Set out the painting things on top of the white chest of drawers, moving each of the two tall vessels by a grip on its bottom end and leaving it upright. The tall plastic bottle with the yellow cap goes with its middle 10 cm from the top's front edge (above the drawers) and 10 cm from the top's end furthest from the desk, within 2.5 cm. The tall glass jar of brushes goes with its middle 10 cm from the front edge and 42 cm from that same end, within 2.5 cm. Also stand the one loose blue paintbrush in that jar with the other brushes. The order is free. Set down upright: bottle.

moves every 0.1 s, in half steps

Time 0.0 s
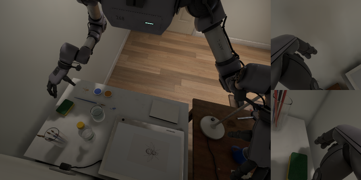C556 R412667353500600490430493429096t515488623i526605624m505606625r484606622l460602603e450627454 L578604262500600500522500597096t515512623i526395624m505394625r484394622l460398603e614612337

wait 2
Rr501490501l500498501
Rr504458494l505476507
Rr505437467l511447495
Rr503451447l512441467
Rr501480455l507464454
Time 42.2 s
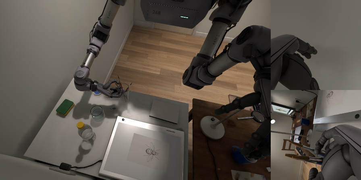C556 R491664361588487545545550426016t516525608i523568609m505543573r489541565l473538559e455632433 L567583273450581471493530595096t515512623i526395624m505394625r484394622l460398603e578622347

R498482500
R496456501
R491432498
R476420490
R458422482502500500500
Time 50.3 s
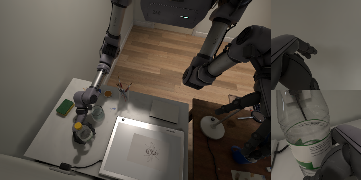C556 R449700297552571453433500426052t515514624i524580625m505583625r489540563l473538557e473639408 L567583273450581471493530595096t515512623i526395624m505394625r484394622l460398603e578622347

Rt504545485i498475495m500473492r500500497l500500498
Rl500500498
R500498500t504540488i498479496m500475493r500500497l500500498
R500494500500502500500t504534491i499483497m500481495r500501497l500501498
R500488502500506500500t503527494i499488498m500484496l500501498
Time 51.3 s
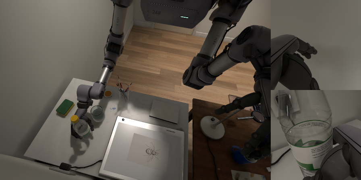C556 R446690302541571443419500442053t516512624i523579625m505582625r488542556l472540551e479641417 L567583273450581471493530595096t515512623i526395624m505394625r484394622l460398603e578622347

R475470552498538500500t503540489i499482497m500479494
R474478558498538500500t504544486i498479496m500476493
R474482564498538500500
R470488567500538500500t504541488
R469494573500538500500t503536490i499482496m500479494r500501499
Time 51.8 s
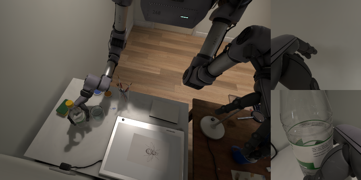C556 R438684316520571433404500471051t515514624i523578625m505581625r488543556l472540551e483641431 L567583273450581471493530595096t515512623i526395624m505394625r484394622l460398603e578622347

R470498579500538500500t502530493i499485498m500482496
R473502581500538500500t502524496i499489499m500485497
R471504585500538500500t502520497i499491499m500488498
R472508587500538500500t501517498i500492499m500489498
R471510591500538500500t501517498i500493499
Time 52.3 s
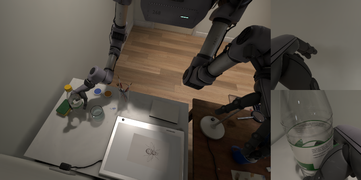C556 R430684338497571430400500505053t515512625i523579626m505581626r488543555l472540551e483638446 L567583273450581471493530595096t515512623i526395624m505394625r484394622l460398603e578622347

R471512593498538500500t502524496i499490499m500486497
R471514595500538500500t503536491i499485497m500481495r500499501
R474514597500540500500t504541488i499482496m500478493
R477516592500538500500t504541488i499481496
R476520590500538500500t504539489i499482497m500478494
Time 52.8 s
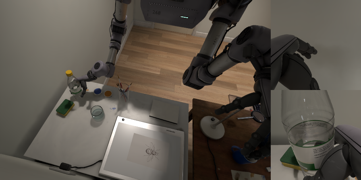C556 R422687360476571434406500535051t515513624i523578625m505581625r488543556l472540551e482633458 L567583273450581471493530595096t515512623i526395624m505394625r484394622l460398603e578622347

R479524581500538500500t503537490i499484497m500480494r500501499
R483526568500538500500t503532493i499486498m500482496
R489530551502534500500t502527495i499488499m500485497
R493528530502526500500t502523496i499490499m500487497
R498520511500518500500t501520497i500491499m500488498
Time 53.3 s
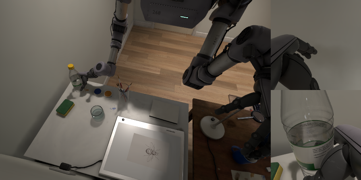C556 R417694378455571445423500563052t515513624i523578626m505581626r488543555l472540551e484633459 L567583273450581471493530595096t515512623i526395624m505394625r484394622l460398603e578622347

R501512504500510500500t501519498i500492499
R500506500t502523496i499491498m500486497
R500504500502502500500t503530494i499487498m500483496
Rt503536491i499485497m500481494
Rt503539489i499483497m500479494
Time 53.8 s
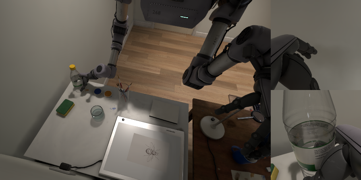C556 R417696379453571448426500567052t515513624i523578625m505581626r488543555l472540551e485634457 L567583273450581471493530595096t515512623i526395624m505394625r484394622l460398603e578622347

hold
R500504500t503537490
R500508500t503534491i499485497m500480494
R500512500t503530493i499487498m500483496
R500512500t502526495i499489499m500485497
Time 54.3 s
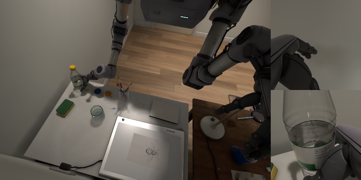C556 R417697379453571448426500567051t515513624i523578625m505581625r488543555l472540551e485634456 L567583273450581471493530595096t515512623i526395624m505394625r484394622l460398603e578622347

R500512500t502523496i500491499m500487497
R500512500t502522497
R500512500t502520497i500491499m500487497
R500512500t502523496m500486497
R500500500t502531494i499487498m500484496
